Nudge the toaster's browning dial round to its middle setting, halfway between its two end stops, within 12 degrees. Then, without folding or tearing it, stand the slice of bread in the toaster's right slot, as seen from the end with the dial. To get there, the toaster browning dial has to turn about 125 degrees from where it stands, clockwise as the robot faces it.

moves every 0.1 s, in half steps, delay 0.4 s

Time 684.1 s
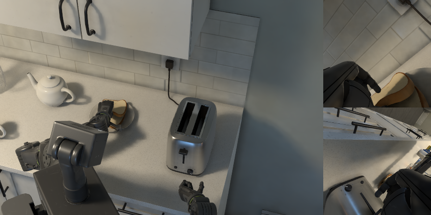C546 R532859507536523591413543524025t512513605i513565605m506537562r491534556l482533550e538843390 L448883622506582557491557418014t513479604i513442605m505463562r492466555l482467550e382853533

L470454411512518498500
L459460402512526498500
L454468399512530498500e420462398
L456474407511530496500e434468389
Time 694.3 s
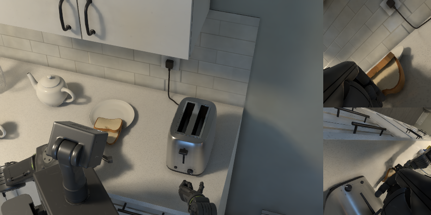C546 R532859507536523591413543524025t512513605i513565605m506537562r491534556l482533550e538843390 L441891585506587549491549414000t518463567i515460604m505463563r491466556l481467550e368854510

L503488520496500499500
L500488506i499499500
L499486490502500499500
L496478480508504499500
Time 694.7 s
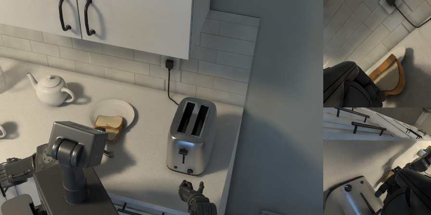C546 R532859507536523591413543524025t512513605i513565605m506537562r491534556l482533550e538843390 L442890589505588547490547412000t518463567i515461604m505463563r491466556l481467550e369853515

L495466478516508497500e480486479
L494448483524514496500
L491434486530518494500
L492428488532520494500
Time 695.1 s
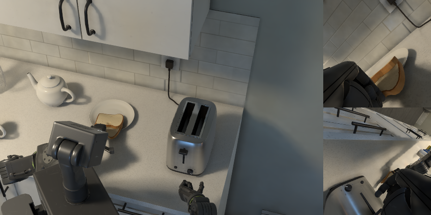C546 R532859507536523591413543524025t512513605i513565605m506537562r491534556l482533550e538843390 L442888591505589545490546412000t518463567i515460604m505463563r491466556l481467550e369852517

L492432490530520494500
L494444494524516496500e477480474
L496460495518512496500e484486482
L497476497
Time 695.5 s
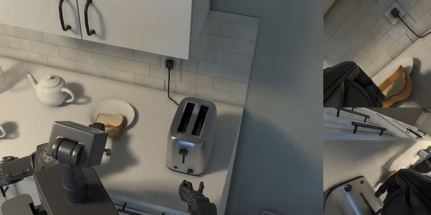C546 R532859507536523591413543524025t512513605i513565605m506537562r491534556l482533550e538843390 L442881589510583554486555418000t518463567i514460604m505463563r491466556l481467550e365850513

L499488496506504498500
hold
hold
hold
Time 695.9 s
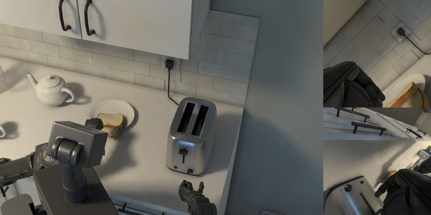C546 R532859507536522591413543524025t512513605i513565605m506537562r491534556l482533550e538843390 L441871588517575564480566428000t518463567i514460604m505463563r491466556l481467550e361846508

Li500502500
Lt500500506i499495502
Lt498506523i498480504
Lt497525535i498463502l501500500
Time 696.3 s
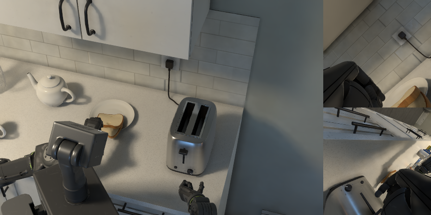C546 R532859507536523591413543524025t512513605i513565605m506537562r491534556l482533550e538843390 L441870588519573565480568429000t518463567i514460604m505463563r491466556l481467550e361846507

Lt495545529i499463499
Lt497539515i500470496
Lt498525502
Lt500510498
hold
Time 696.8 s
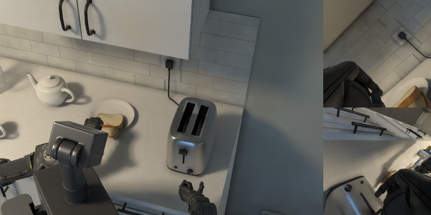C546 R532859507536523591413543524025t512513605i513565605m506537562r491534556l482533550e538843390 L441870588519573565480568429004t516468589i512441608m505463563r491466556l481467550e361846507

hold
Lt500497501i500503501
Lt500491501i500509501
Lt500489501i500512501
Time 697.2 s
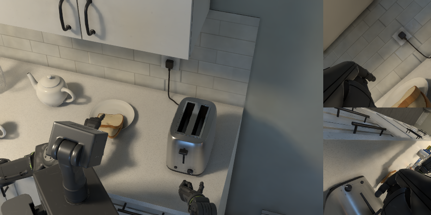C546 R532859507536523591413543524025t512513605i513565605m506537562r491534556l482533550e538843390 L441870588519573565480568429058t513508604i512413604m505463563r491466556l482467550e361846507

Lt500488500i500510500
Lt500490500
Lt500489500i500507499
Lt500488500i500510500
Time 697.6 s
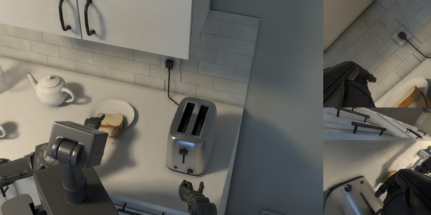C546 R532859507536523591413543524025t512513605i513565605m506537562r491534556l482533550e538843390 L441870588519573565480568429051t513504605i512419606m505463563r491466556l482467550e361846507

Lt500489500i500511500
Lt500491500i500512500
Lt500493500i500506500
Lt500497500i500505500
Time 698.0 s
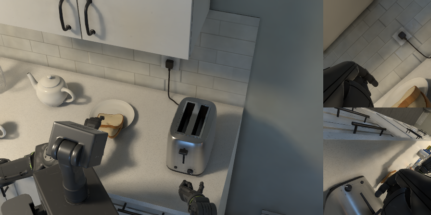C546 R532859507536523591413543524025t512513605i513565605m506537562r491534556l482533550e538843390 L441870588519573565480568429032t513491605i513429605m505463563r491466556l482467550e361846507

Lt500500499i500503499
L499500498t500497499i501506499m500500498r500500498l501500499
L498510501502500499500t500499500i500501500m501500500r500501500l501500500
L499524504
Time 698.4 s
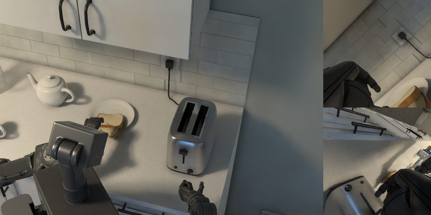C546 R532859507536523591413543524025t512513605i513565605m506537562r491534556l482533550e538843390 L441870588519573565480568429016t513480605i513441606m505463563r491466556l482467550e361846507

L501540508504502499500m500500501r500500501
L499554511504502499500e520530485
L499560511506504498500e524534484
L501560510
L502550512
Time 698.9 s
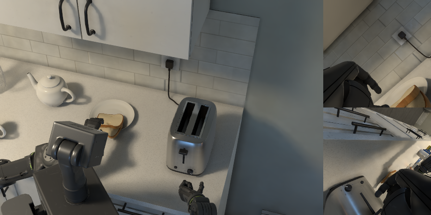C546 R532859507536523591413543524025t512513605i513565605m506537562r491534556l482533550e538843390 L441871588519573566480568430013t513479604i513444605m506463562r492467556l482467550e361847507

L504538511
L504526513
L503520514
L503514514
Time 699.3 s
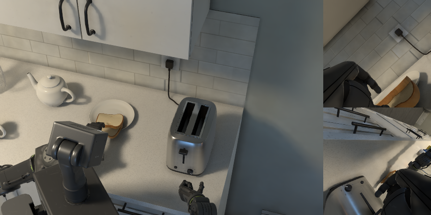C546 R532859507536523591413543524025t512513605i513565605m506537562r491534556l482533550e538843390 L441880591521571567479570432013t513479605i513443605m505463562r492466556l482467550e365852504

L504512511
L503508508
hold
hold
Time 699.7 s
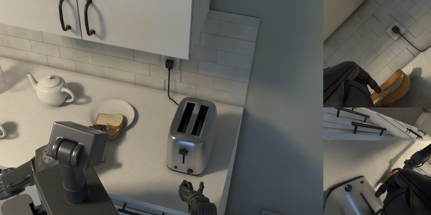C546 R532859507536523591413543524025t512513605i513565605m506537562r491534556l482533550e538843390 L442886593521571567479571432013t513479605i513443605m505463562r492466556l482467550e368856504

Lt500496500i500503500
Lt500494500i500505500
Li500505500
Lt499495500i500506500
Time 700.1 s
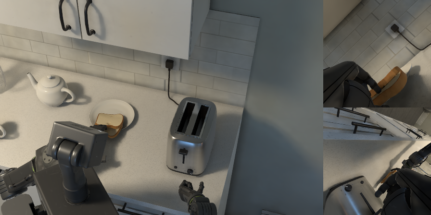C546 R532859507536523591413543524025t512513605i513565605m506537562r491534556l482533550e538843390 L443888595521571567479571432013t513479605i513443605m505463562r492466556l482467550e369857505

Lt499495500i500506500
Lt500498499i500503499
Lt500495498i501506498m500500499r500500498l500500499
Lt501495498i501506498m500500497l500500498
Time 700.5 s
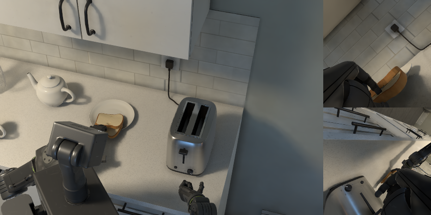C546 R532859507536523591413543524025t512513605i513565605m506537562r491534556l482533550e538843390 L443888595521571567479571432006t513474605i513447606m505463562r492466556l482467550e369857505

Lt500495499r500500497
L499498498m500500497l500500498
L499496498
L499494498r500499499l500499499
Lr500499499
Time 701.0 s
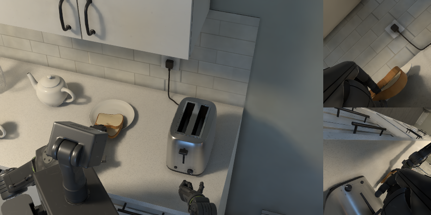C546 R532859507536523591413543524025t512513605i513565605m506537562r491534556l482533550e538843390 L443888595521571567479571432000t513470604i513452605m505463561r492466555l482467549e369857505

L499494498502500499500
L499494498
hold
hold
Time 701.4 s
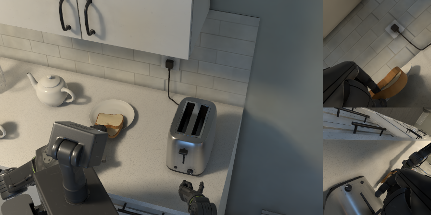C546 R532859507536523591413543524025t512513605i513565605m506537562r491534556l482533550e538843390 L443887595521571567479571432000t513468604i514453605m505463559r492466553l482467547e369857505

hold
L499488503498500501500
L500476506496500501500
L503466514491500503500
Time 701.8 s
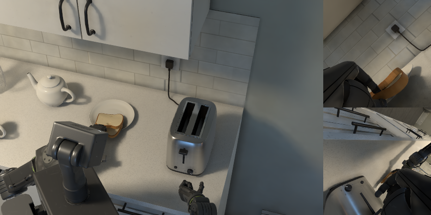C546 R532859507536523591413543524025t512513605i513565605m506537562r491534556l482533550e538843390 L443887595521570568479571433000t513468604i514453605m505463559r492465552l482466547e369857505

L504460520485500505500e478448568
L507456527479500507500
L510454530473500509500
L512452536466500511500
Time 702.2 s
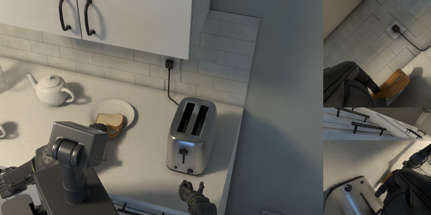C546 R532859507536523591413543524025t512513605i513565605m506537562r491534556l482533550e538843390 L443885595521571567479570432000t513468604i514453605m505463559r492465552l482466547e369856506

L514452537460500513500e499414604
L513448534456500514500e508420594
L513440525456496514500e516436579
L509434514456494513500e521454563
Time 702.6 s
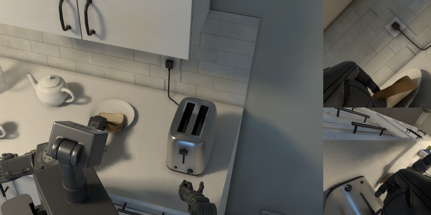C546 R532859507536523591413543524025t512513605i513565605m506537562r491534556l482533550e538843390 L443879599519578560477563426000t513468604i514453605m505463559r492465552l482466547e365847518

L507430502458492512500e524468553
L503426495458492512500
L501426491460492511500
L499436492465492509500
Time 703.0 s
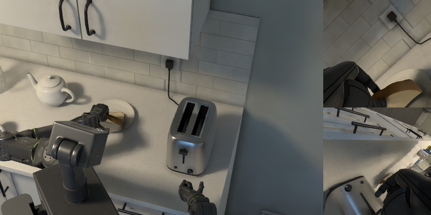C546 R532859507536523591413543524025t512513605i513565605m506537562r491534556l482533550e538843390 L445872605512590541474543414000t513468604i514453605m505463559r492465552l482466547e366835533

L499450492475494506500
L499470492
L498482494492498503500
hold
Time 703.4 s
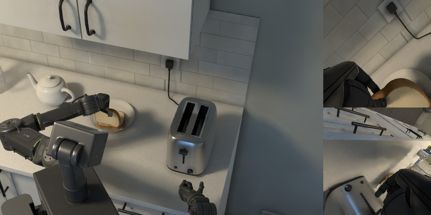C546 R532859507536523591413543524025t512513605i513565605m506537562r491534556l482533550e538843390 L445861605505598520476521405000t513468604i514454605m505463559r492465552l482466547e369829541

hold
hold
hold
hold
